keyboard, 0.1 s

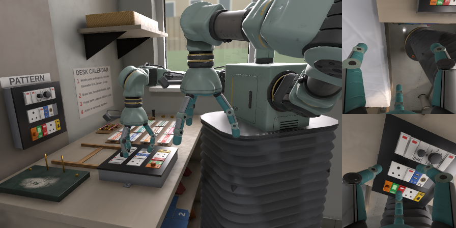R -134 303 716, -2 100 -8, 43 8 90, 84, tips 0 -50 147, 44 25 147, -42 24 147. L 67 170 510, 0 100 0, -26 0 96, 142, tips 0 82 147, 71 -41 147, -71 -41 147. Base. Camera 398, -1 24 97, 100 3 0

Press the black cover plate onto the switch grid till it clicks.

R> d1 f6 w7 i1 e3 x23 thumb 0 4 -1 index -13 -8 -3 middle 13 -8 -3
